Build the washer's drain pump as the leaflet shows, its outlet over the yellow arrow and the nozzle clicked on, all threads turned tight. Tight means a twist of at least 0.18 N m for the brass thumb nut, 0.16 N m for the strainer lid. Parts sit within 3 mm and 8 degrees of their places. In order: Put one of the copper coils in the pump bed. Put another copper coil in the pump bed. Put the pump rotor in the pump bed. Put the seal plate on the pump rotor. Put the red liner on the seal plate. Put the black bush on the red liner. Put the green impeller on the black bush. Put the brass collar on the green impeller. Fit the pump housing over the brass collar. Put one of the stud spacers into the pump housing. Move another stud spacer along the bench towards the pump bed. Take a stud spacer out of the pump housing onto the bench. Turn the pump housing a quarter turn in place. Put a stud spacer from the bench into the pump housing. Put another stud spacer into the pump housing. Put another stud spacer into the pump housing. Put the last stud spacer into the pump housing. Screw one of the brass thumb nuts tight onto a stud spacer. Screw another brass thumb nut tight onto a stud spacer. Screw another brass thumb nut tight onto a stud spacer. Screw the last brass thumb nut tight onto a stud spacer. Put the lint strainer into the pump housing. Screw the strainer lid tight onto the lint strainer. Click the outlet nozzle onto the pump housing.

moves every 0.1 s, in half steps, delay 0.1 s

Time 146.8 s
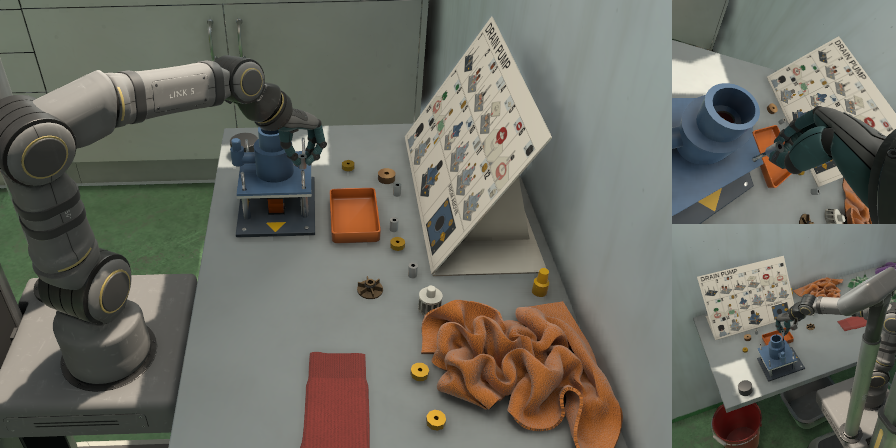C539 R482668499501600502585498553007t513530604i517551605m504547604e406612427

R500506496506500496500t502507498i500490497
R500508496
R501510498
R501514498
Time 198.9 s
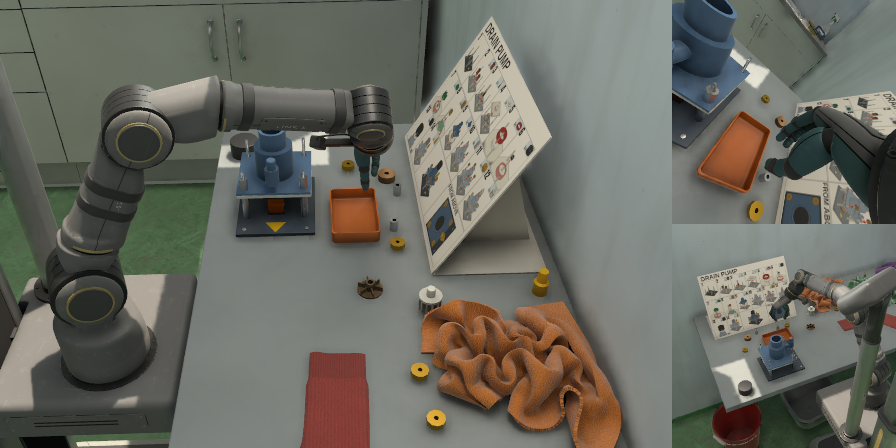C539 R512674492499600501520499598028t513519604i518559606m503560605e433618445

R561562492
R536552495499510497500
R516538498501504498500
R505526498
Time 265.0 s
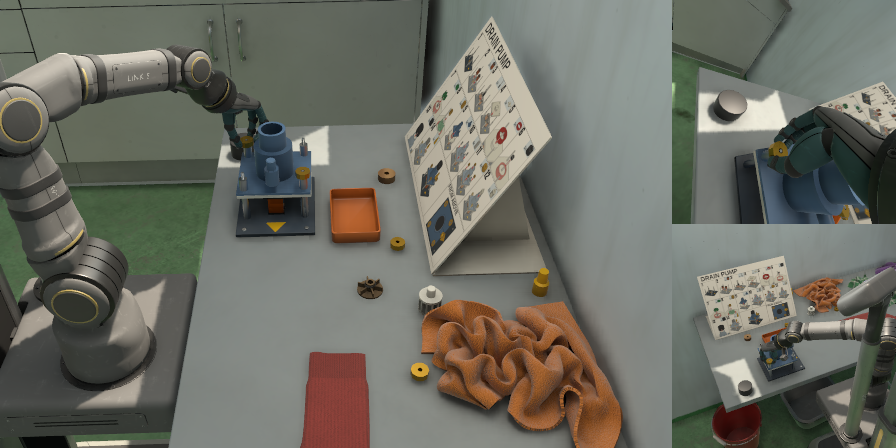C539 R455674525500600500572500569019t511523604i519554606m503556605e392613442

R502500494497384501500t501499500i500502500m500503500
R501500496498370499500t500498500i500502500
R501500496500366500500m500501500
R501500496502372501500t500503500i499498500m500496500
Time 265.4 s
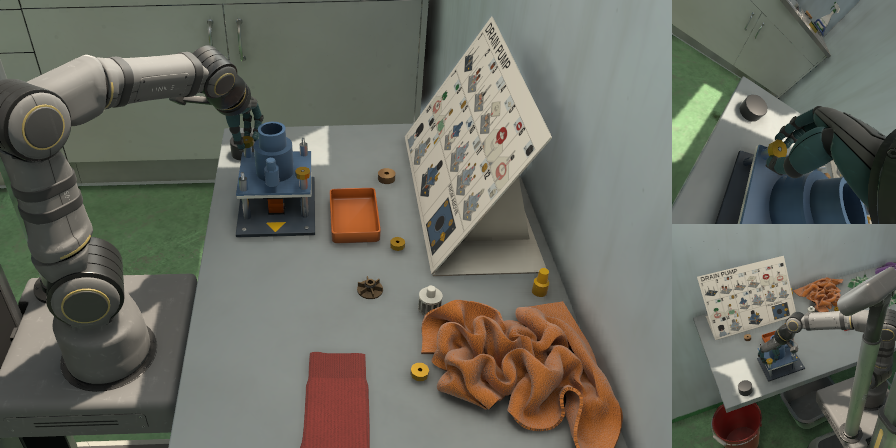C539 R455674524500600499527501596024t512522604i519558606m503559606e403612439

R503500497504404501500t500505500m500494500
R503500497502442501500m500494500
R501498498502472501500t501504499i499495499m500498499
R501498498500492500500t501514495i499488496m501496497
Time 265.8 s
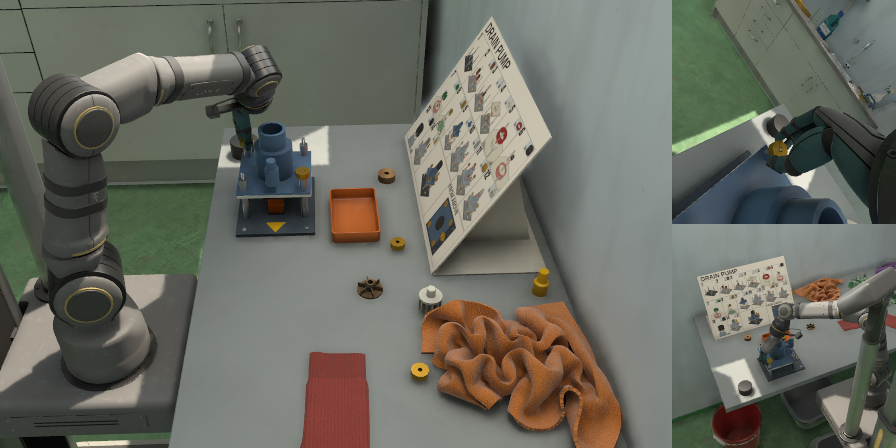C539 R455674524500600500467500594020t513524605i518557606m503556606e416613442

R501500498500536500500t501523491i499483494m501493496
R500498500500582500500t501525490i499483494m501492497
R500498500500616500500t500517494i499488496m500495498
R504498501500630500500t502516495m500494498
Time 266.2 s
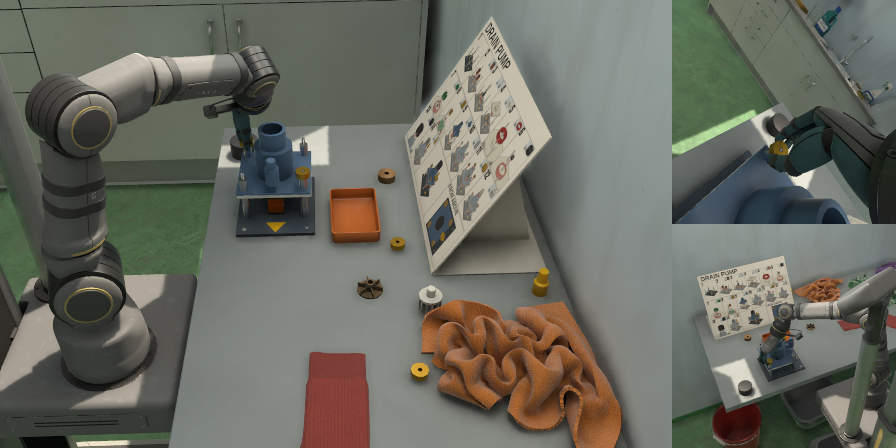C539 R455675524500600499480500598017t512526604i518554605m504556605e412612441

R506498500501630498500t505519493i499488496m500492497e415504492
R508498501501626498500t507522491i499486495m500490496
R509498499501594496500t507524490
R510498497501560498500t506519493i499489496m500491497
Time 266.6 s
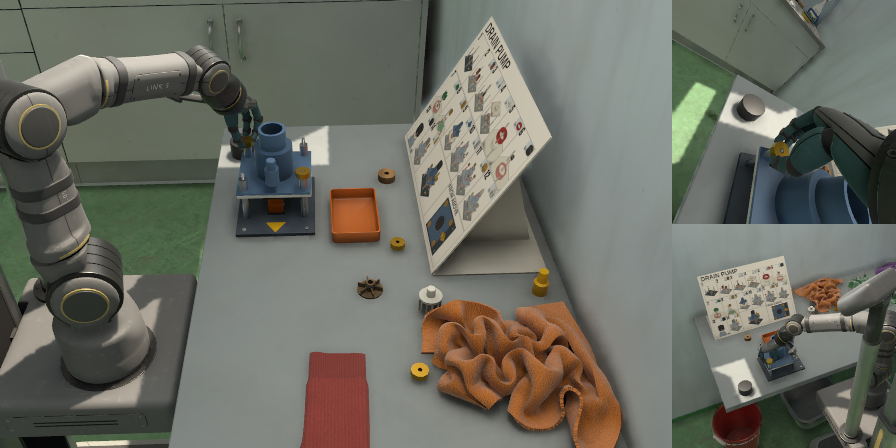C539 R454675525499600499551501586017t509526604i518553605m504557605e398612439

R508498497501530498500t503508498i499497499m500497499
R509498495500518500500t502500500i499502500m501501500
Rt502499500i499503500m501502500
R507498494500506500500t502499500i499503500m500503500
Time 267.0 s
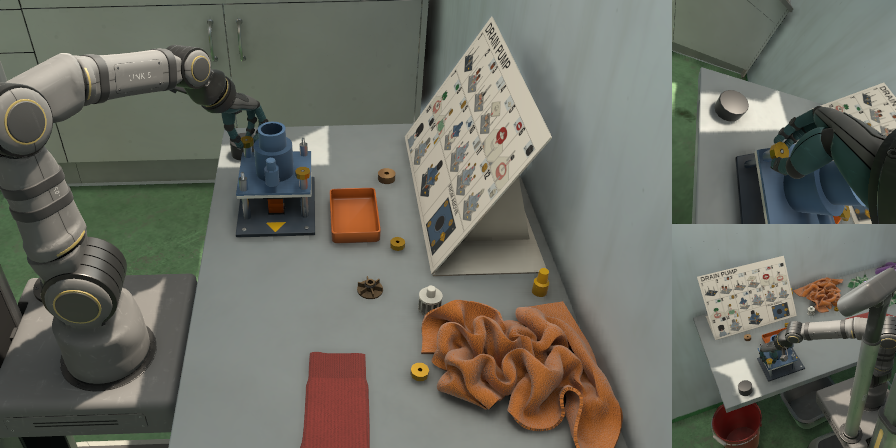C539 R454675525500600500573500569018t507524604i519553605m503557605e394613441

Rt501499500i500501500m500503500
Ri500501500m500501500
Ri500501500m500499500
hold
R501498498500480500500
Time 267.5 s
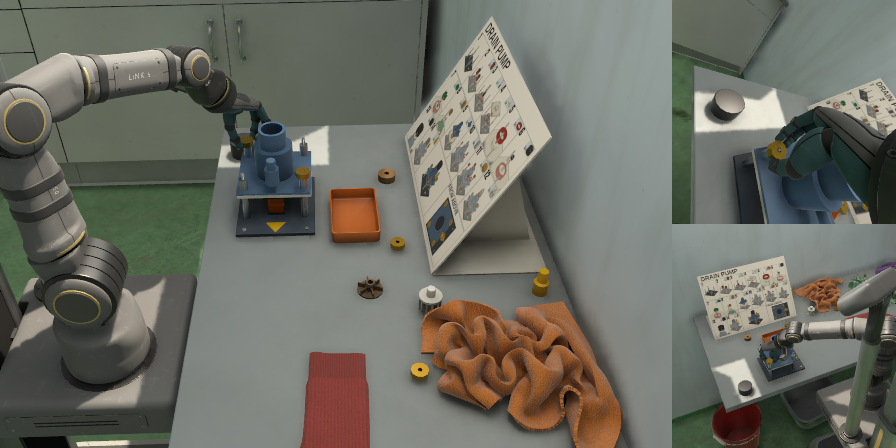C539 R455674525500600500574500567024t509522604i518557605m504560605e393613441

R501498498500442500500
R499500497499404502500
R501502496499380502500t501499500
R501500496500384500500t504504500i499501500m500496500
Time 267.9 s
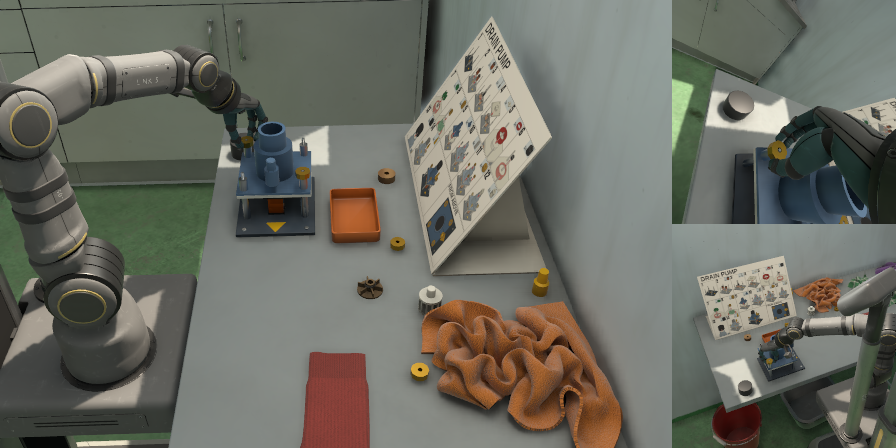C539 R455674525500600500555500584024t509522604i518558605m504559605e398612439

R503498497503416499500m500495500
R501498498503452499500m500495500
R501498498503476499500t501506499i500495499m500499499
R501500498500504500500t501516495i500489497m500496498
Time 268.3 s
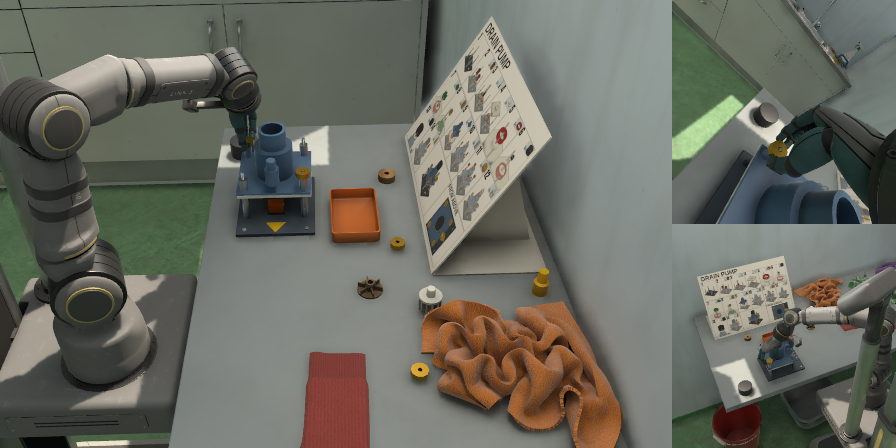C539 R455674524500600500504500600021t512523604i517558605m503556606e407612440

R500500500500550500500t502525490i500484495m500493496
R502498501500594500500m500492496
R501498503500618500500t501519494i499488497m501493498e427504499
R506498502501616498500t500516495i499491498
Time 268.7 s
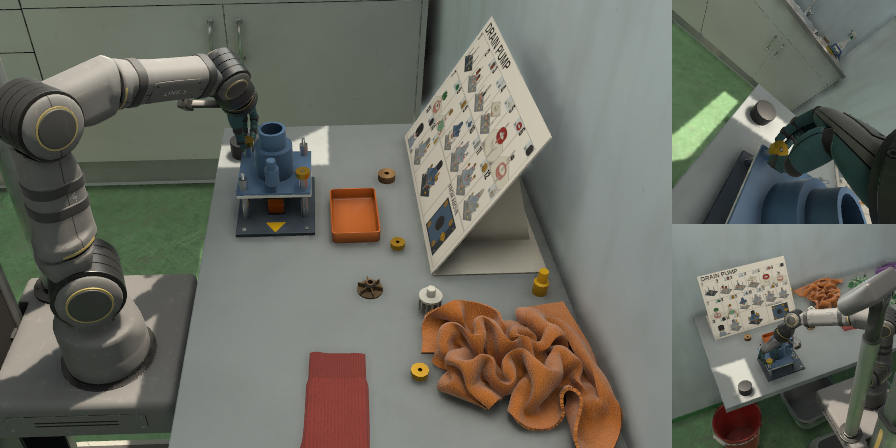C539 R454675524499600499524501597016t512526603i518554604m503556605e403612438

R508498501503584499500t503518494i499491497m500491497
R510498497501550498500t504513496i499495498m500493497
R509498495500524500500t504503499i499500500m500498499
R507498494500514500500t504500500i500502500m500501500
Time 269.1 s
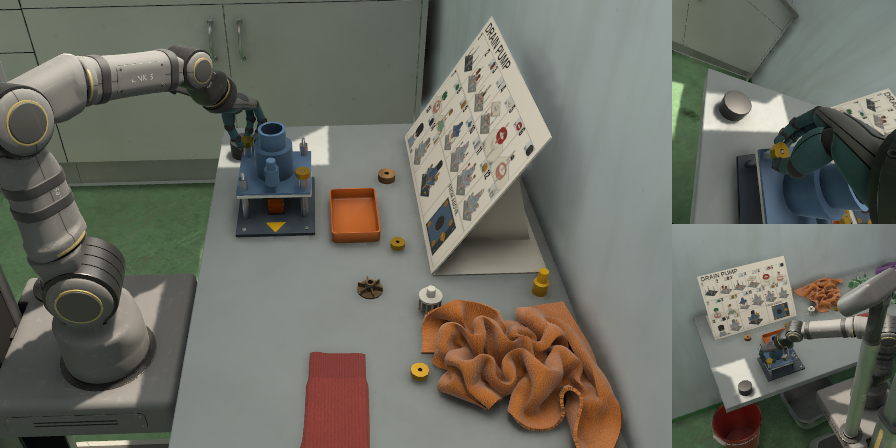C539 R454675525500600500570500572016t506525603i519552604m504557605e395613441

Rt504499500i500503500m500502500
R503500497t503499500i500502500m500503500
R503500499500502500500m500502500
Rm500500501
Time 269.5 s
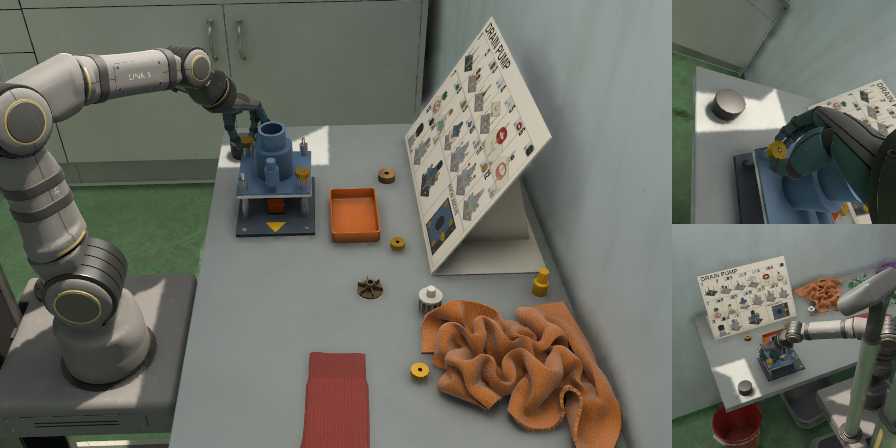C539 R455674525500600500574500567022t509522604i519556605m504559605e394613441

Rm500499500
R501498498i500499500
R501488498t501501500
R501472498
R501448498
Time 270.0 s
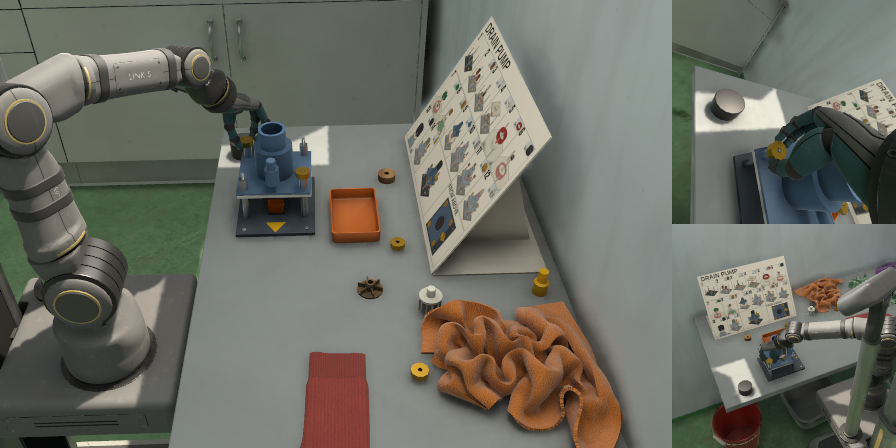C539 R455674525500600500574500567023t509522604i519556605m504558605e394613441

R501428498
R505408493t501498500i499501500
R510392485t502497500i499503500m500501500
R527402459500496500500t502493501i499508501m500506500
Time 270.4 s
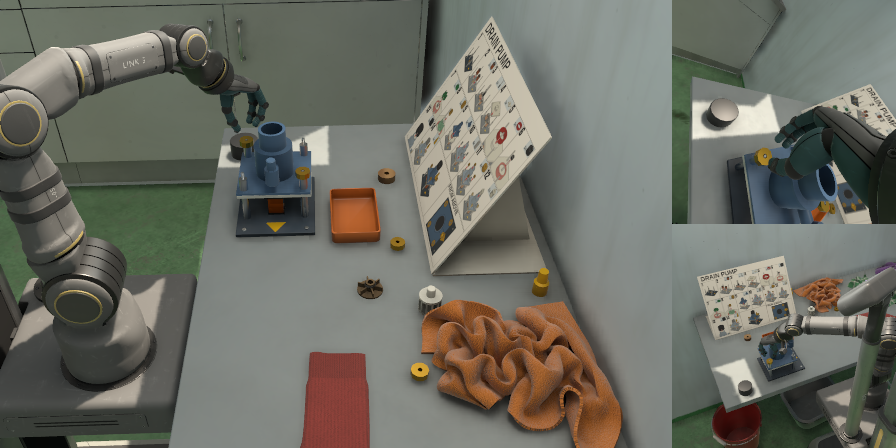C539 R455664525500600500574500567022t510522604i519556605m504558605e392613440

R543428429500488500500t502494501
R560470403500482500500
R567504391499480502500i500502500
R569526385499480502500
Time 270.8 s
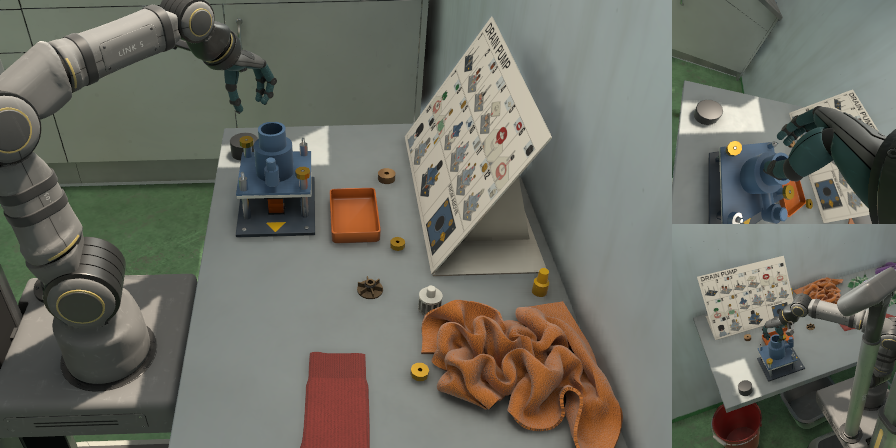C539 R461650515500600500571500571035t512516605i518563606m504564605e391613438

R569534385500480500500t500499500
R571536386500480500500
R570536388500480500500
R570538388498480499500
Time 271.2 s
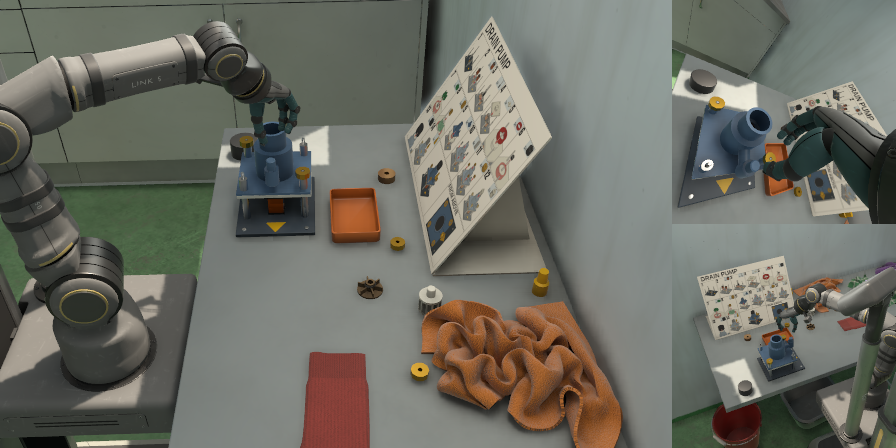C539 R472655496500600501562500579037t512515605i518564606m504564605e391613434

R569538385498480499500
R569536385498482499500
R571536386498482499500
R570536388500480500500
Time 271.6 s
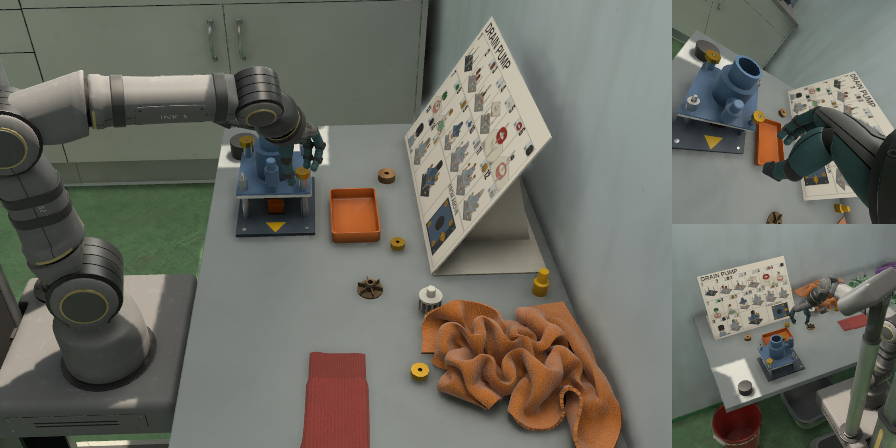C539 R484662477500600500552500585037t512515605i518564606m504564605e397612433

R570538388500480500500
R569538385500480500500
R569536385498482499500
R568536387498480499500
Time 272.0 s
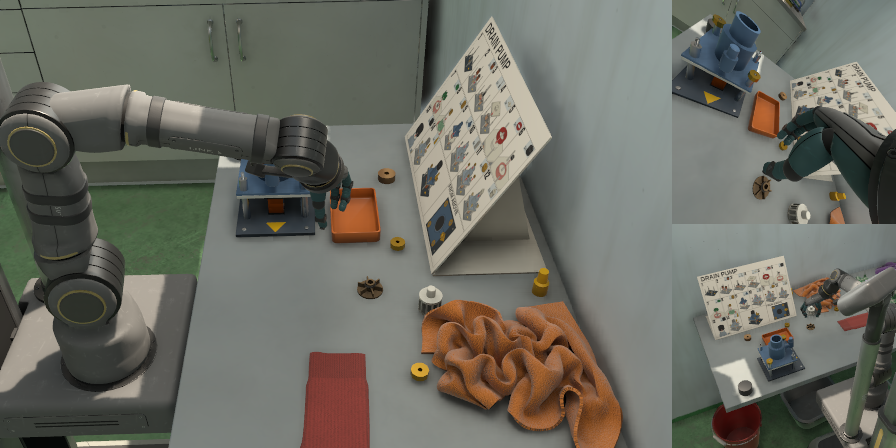C539 R496668458499600501542500591037t512515605i518564606m504564605e410612434

R568536387498480499500
R570538388500480500500
R568538387501482498500
R568538387501482498500
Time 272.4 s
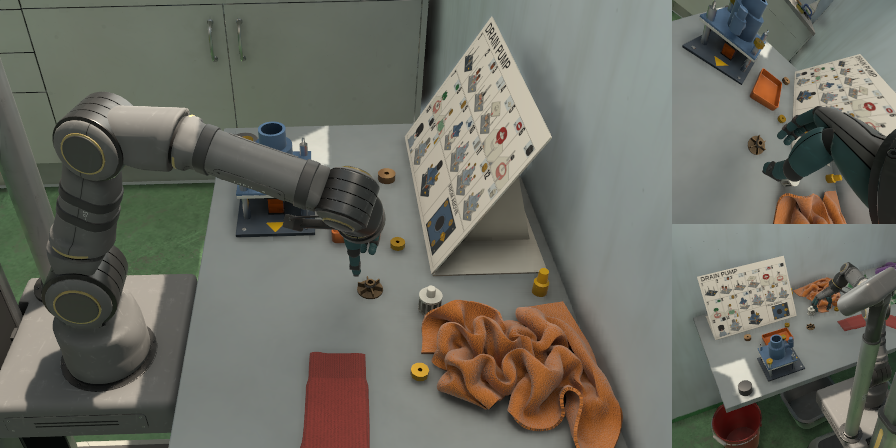C539 R507674439499600500531500595037t512515605i518564606m504564605e428615433

R568538387498482499500
R566538393498484499500
R561538401498486499500
R546538422501488498500
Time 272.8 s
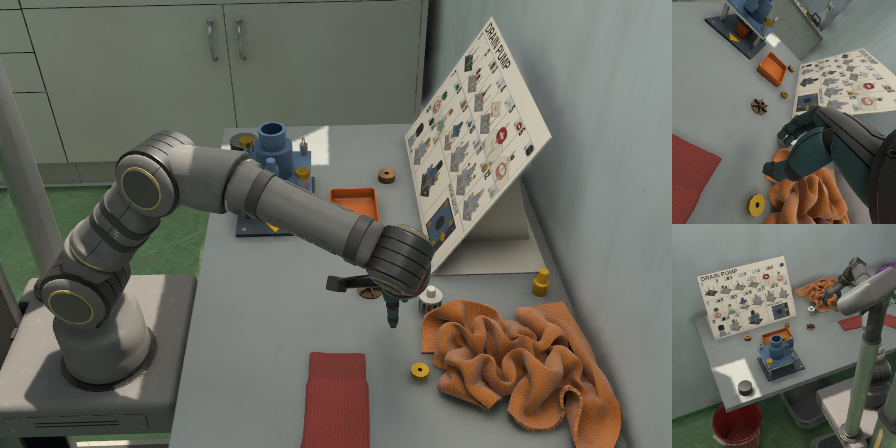C539 R519680420499600500521500598037t512515605i518564606m504564605e446626426

R533536444501490498500
R519530469500492500500
R510522485
R504514495
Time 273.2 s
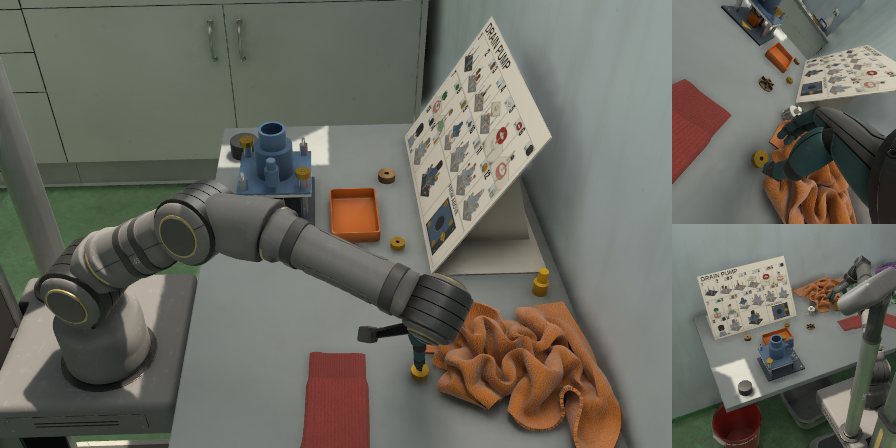C539 R525687409500600500514500599037t512515605i518564606m504564605e455637418

R503510499
hold
R500502500
hold
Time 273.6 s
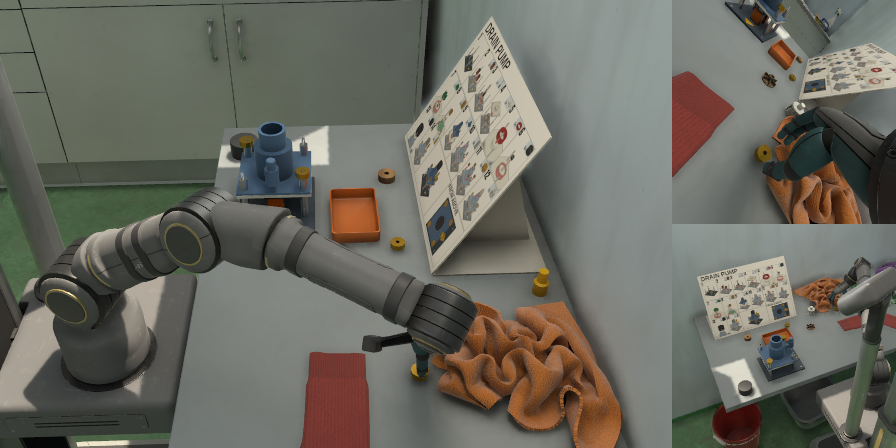C539 R526689409499600500514500599037t512515605i518564606m504564605e456639418

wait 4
R499500502
hold
hold
hold
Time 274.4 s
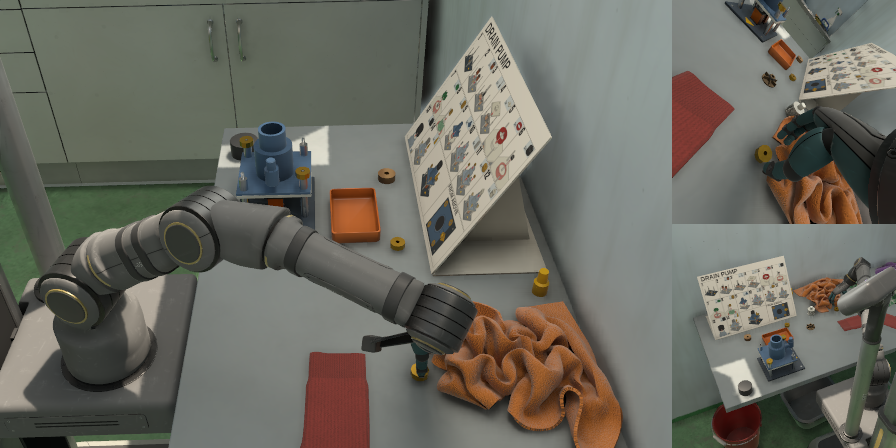C539 R526689409499600500514500599037t512515605i518564606m504564605e456639418

R499512502
R498524506
R499534508
R500536506t500504500i500496500m500497500
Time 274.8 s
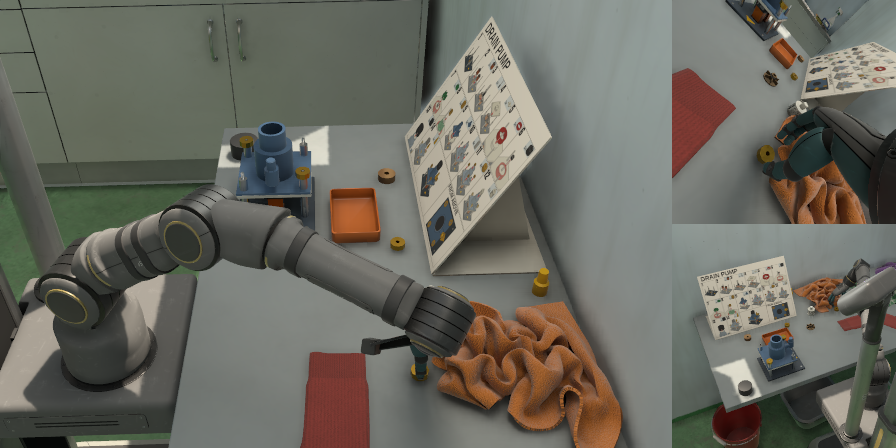C539 R526691410500600500514500599037t512515605i518564606m504564605e456638418

R499532502t500506500i500494500m500492500
R500526500i500494500m500490500
R500516500t500505500i500494500m500495500
Rt500505500i500495500m500496500
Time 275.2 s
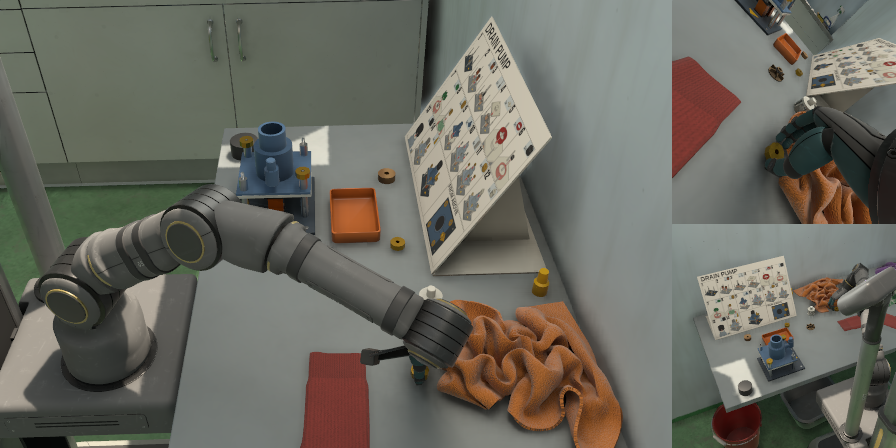C539 R525697410499600500514500599025t513520605i518558606m504556605e456639418

Rt500503500i500498500m499500500
R500500500t500504499i500497499m500499500
Rt501508498i500495498m500498499
Rt501510497i499493498m500496499
hold
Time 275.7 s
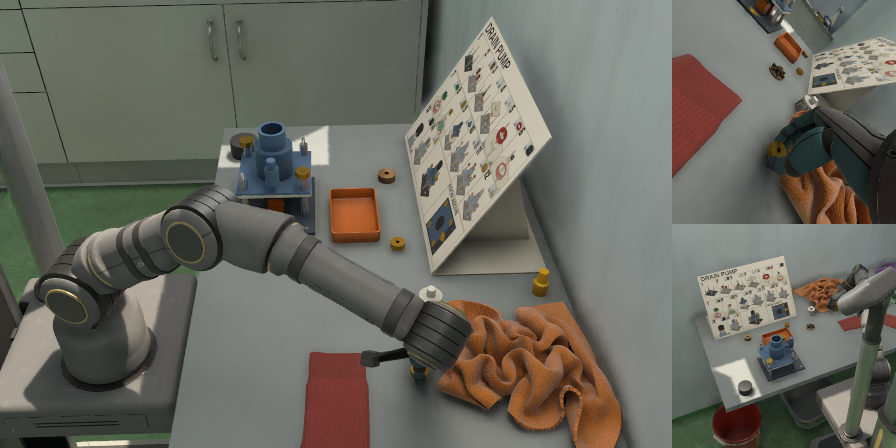C539 R526697410499600500514500599020t513523604i518555605m504555605e456639419

Rt501510497i499492498m500495499
Rm500496499
Ri500492498
R500490500
R497474501
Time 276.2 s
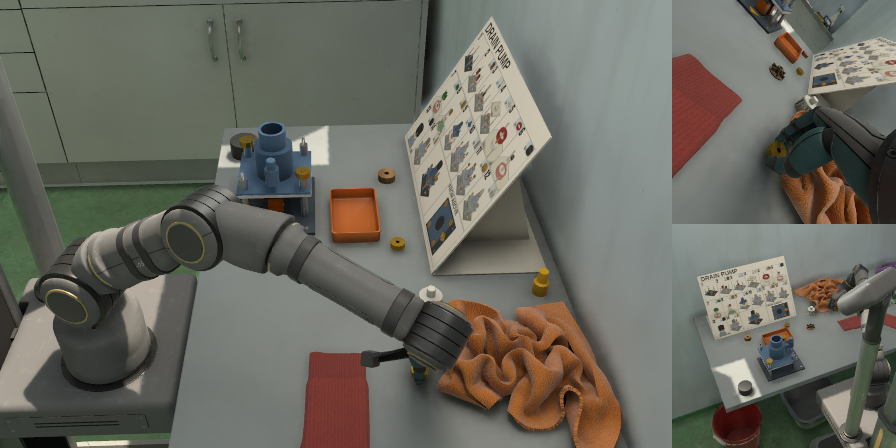C539 R526697410500600500514500599019t513523604i517555605m503553605e456639419

R490458513500494500500
R478448528500484500500
R460446551500474500500
R443448572500466500500
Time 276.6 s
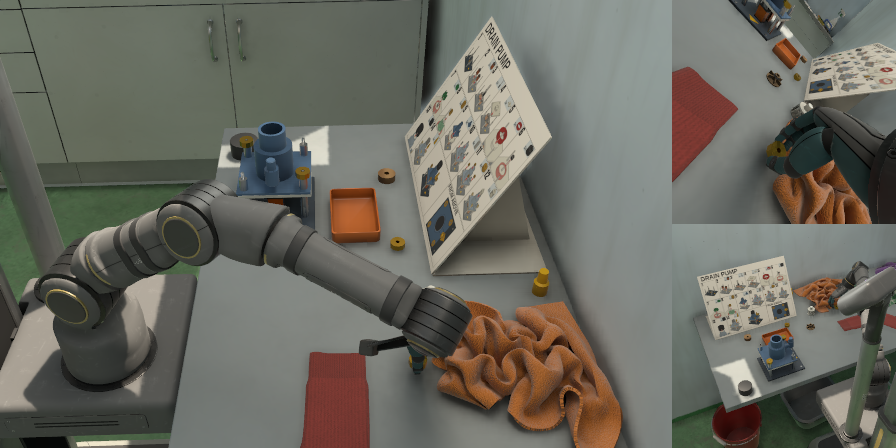C539 R524692412500600500511500599018t513523604i518554605m503553605e455637419

R428454590500462500500
R422460598500458500500
R420464599500456500500
R419466601502454501500
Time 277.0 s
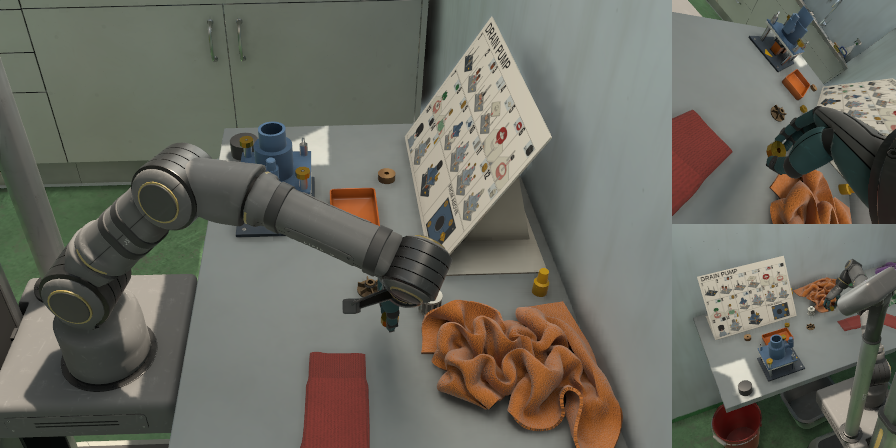C539 R514684425500600500490500600018t513523604i518554605m503553605e447627426

R419466601501452503500
R419464601499452502500
R420464599499452502500
R420464599500454500500
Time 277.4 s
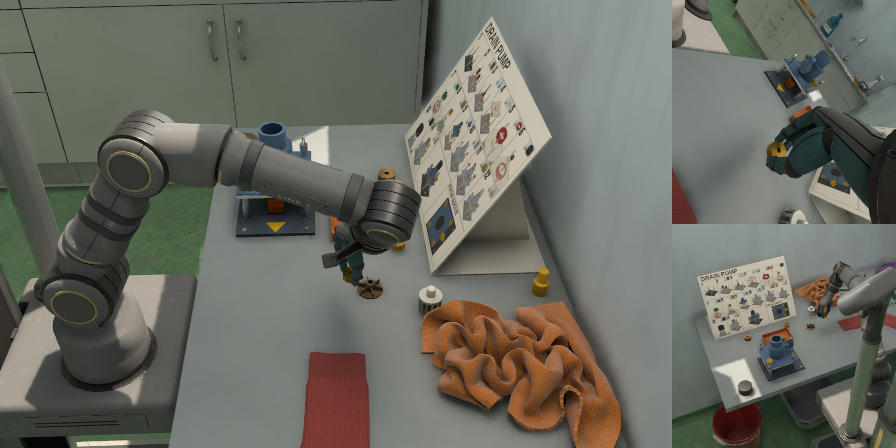C539 R500678443500600500463500593018t513523604i518554605m503553605e436619432

R420466599502454501500
R420466599502454501500
R422466600501454503500
R421464600499454502500
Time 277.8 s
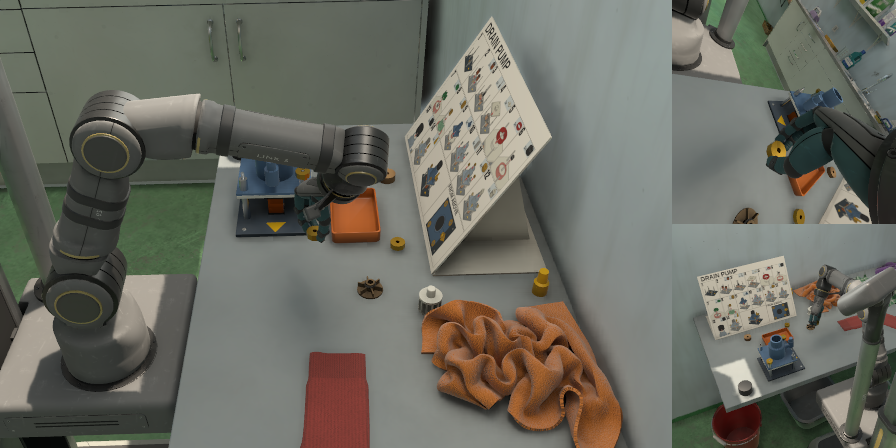C539 R486672460500600500440500580018t513523604i518554605m503553605e427615436

R421464600499454502500
R420464599500454500500
R420466599502454501500
R420468599502456501500
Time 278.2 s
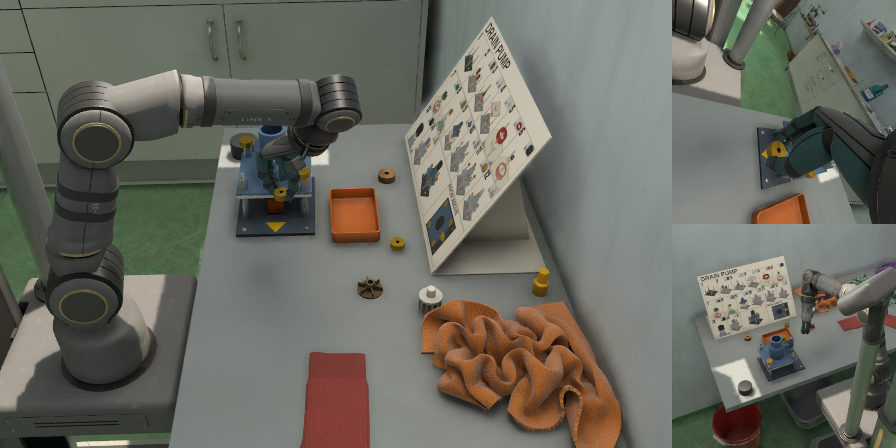C539 R473666477500600499420501561018t513523604i518554605m503553605e422614439

R427478592502458501500
R437492578502460501500t500510498
R454510557502468501500
R471526536
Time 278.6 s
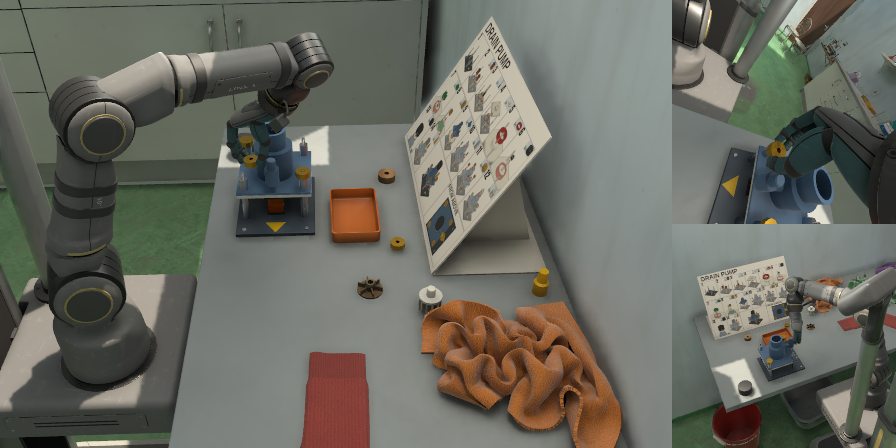C539 R460662493500600500408501539019t513523604i518554605m503553605e421614442

R484532519
R495526507
R499518502
R501510498
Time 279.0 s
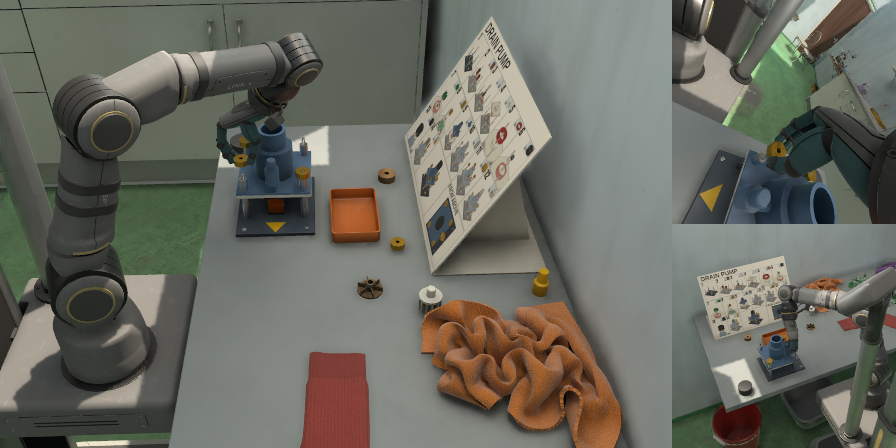C539 R456667498500600500405500531019t512523604i518554605m503553605e421614444

R501506498
hold
hold
hold
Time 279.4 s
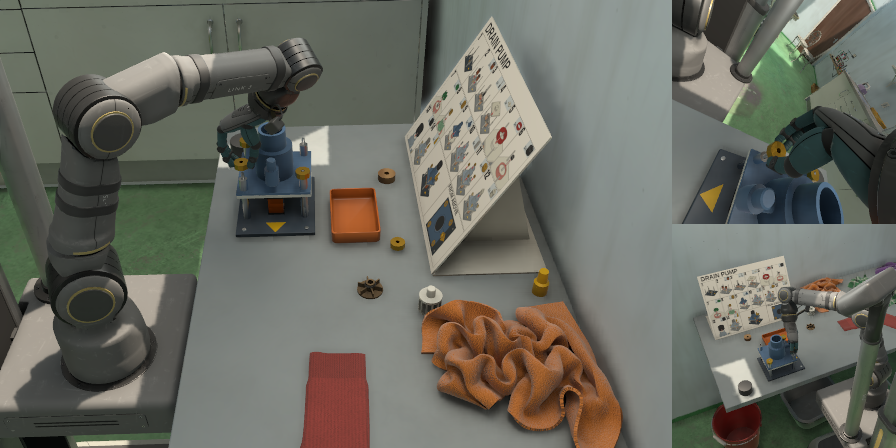C539 R456669498500600500405500531019t512523604i518554605m503553605e422614444

hold
hold
R501498496
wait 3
R501504498
R500508500499500502500
R500512500
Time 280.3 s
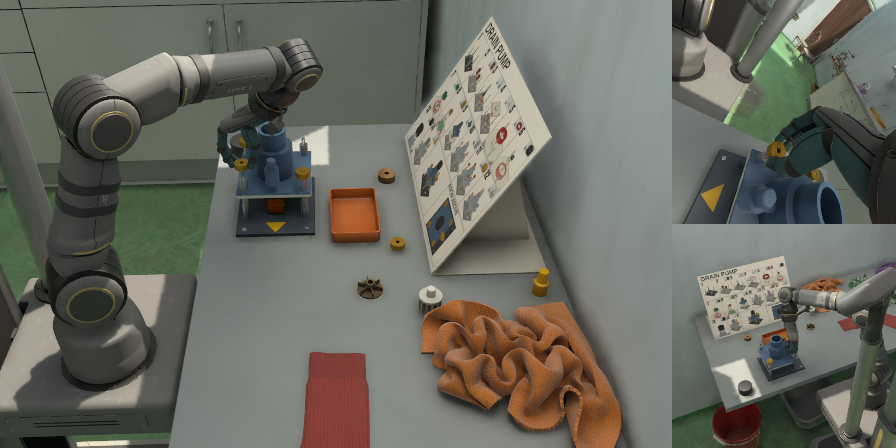C539 R456669498500600500405500531019t512523604i518554605m503553605e422614444

R500512500
R501514498
R501514498
R503516499
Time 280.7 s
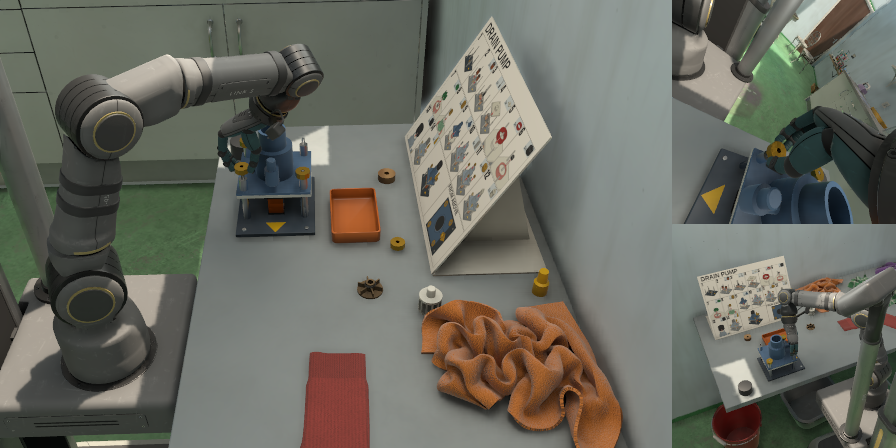C539 R456671498499600500405499531019t512523604i518554605m503553605e422615444

R503514499500504500500
R501510498500526500500
R501504496501550498500
R501502496501570498500
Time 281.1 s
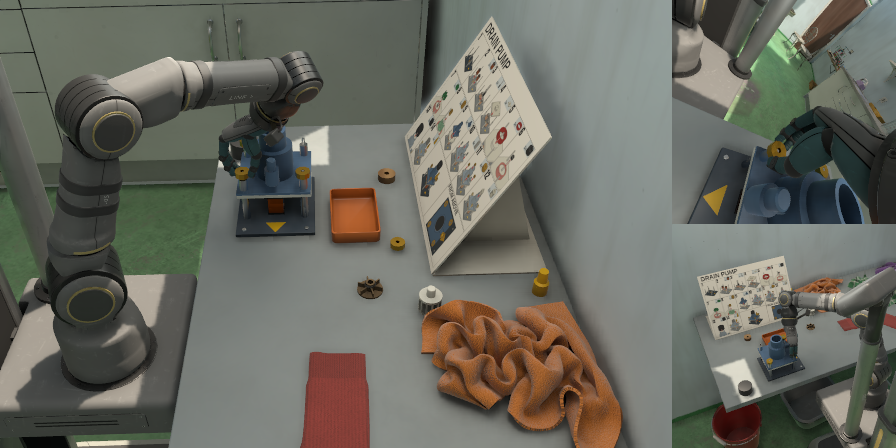C539 R456673498499600500407499538018t511523604i518554605m503554605e422614444

R500502496500578500500t502510498m501495498
R501502496500580500500
R500502496500576500500t502507498i500495498m500496498
R501502496500554500500t501503500i500498500m500499500
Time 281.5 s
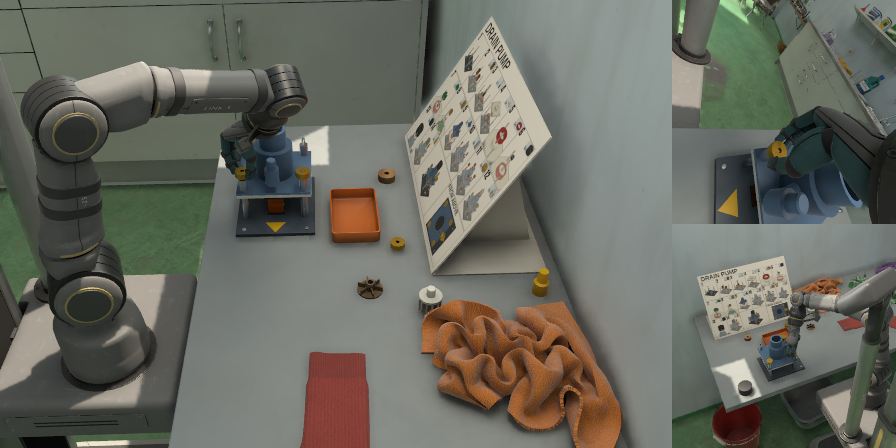C539 R456673498500600500432500574019t511523604i518554605m504554605e413612439

R501500496500530500500t500499500i500501500m499500500
Rt500499500i500501500m500501500
Rt500498500i500502500m500501500
R501500498t501497500i500502500m500502500
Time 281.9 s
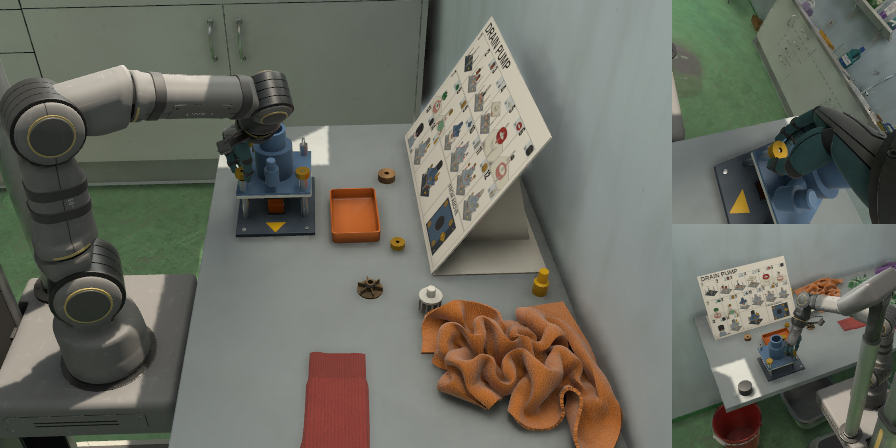C539 R456674498500600500447500585022t510522604i518556605m503556606e407612437

R501500498t501498500
hold
hold
Ri500501500m500501500
Rt501500500
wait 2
R500500504
R499502508
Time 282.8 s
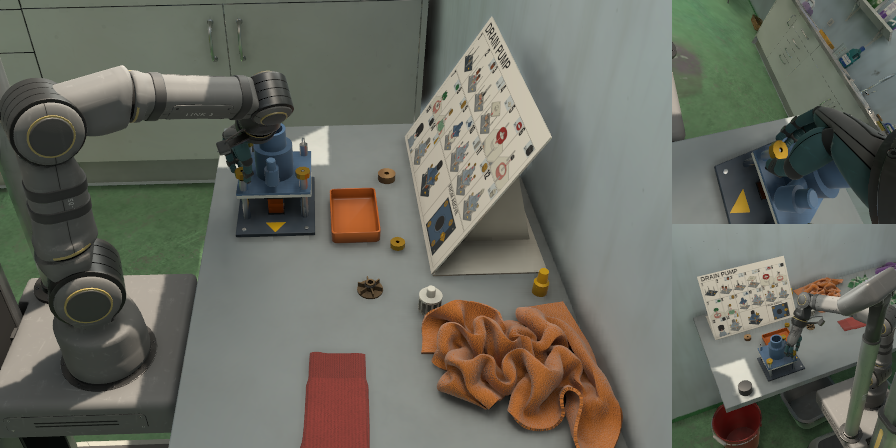C539 R456674498500600500447500585027t512520604i518559606m503559606e407612437

R488502508t501500500
R476502506
R467500513t501502500
R467500523
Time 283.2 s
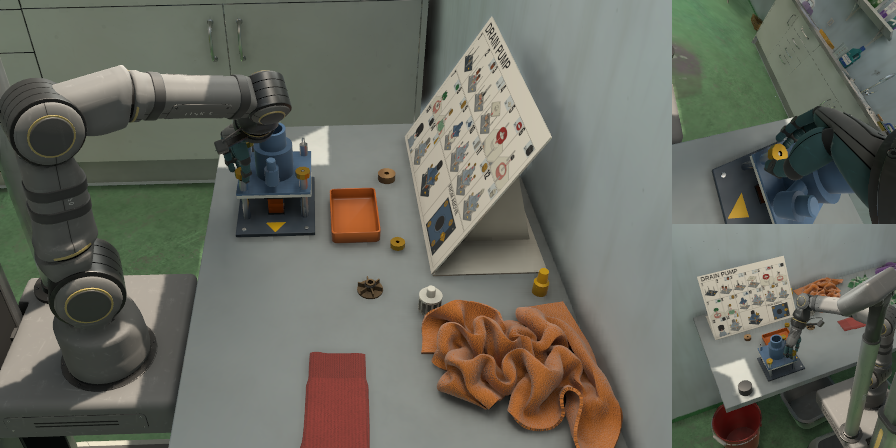C539 R454674499500600500447500585029t512517605i518559606m503559606e406612437

R475500535
R489500543t499509499
R508500540t497510499
R525500529t495508499
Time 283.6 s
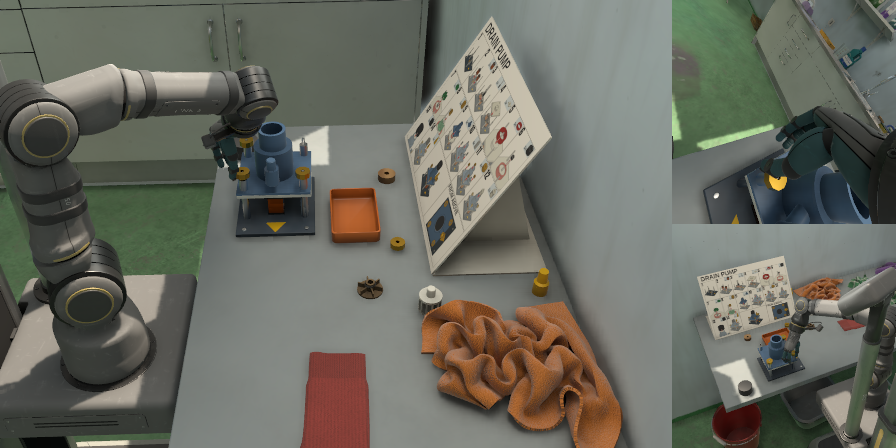C539 R449674504500600500447500585029t517517605i518559606m503559606e405612437

R535500510t495504499
R538500491t498498500
R534498475t500496501
R527500464t501496501
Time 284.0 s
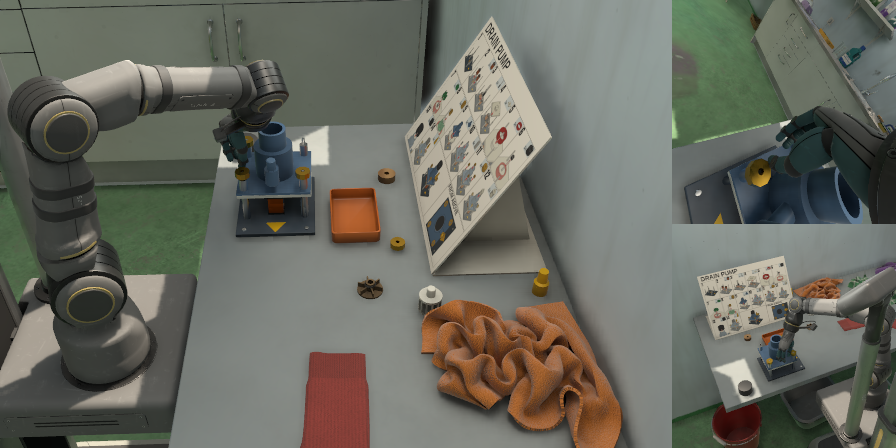C539 R454674507500600500447500585022t512524604i518559606m503559606e410612439

R511500455t501493501
R495500457t502493501
R478500470t504493501
R465500484t506496501
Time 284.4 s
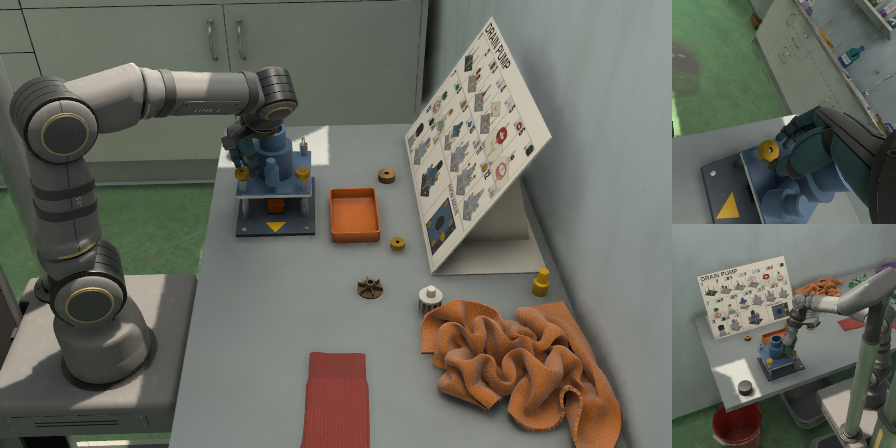C539 R457674501500600500447500585026t509520604i518559606m503559606e409612438

R462500504t505499500
R466498521t504502500
R478500534t502504499
R490500541t500506499
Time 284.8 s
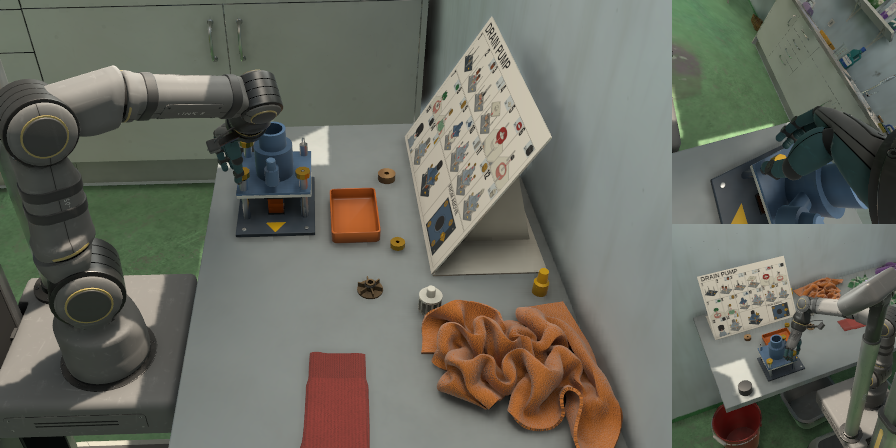C539 R451674501500600500447500585033t516514605i518559606m503559606e405612436

R509500538t497506499
R524498527t495505499
R535500510t495503500
R540500492t495500500
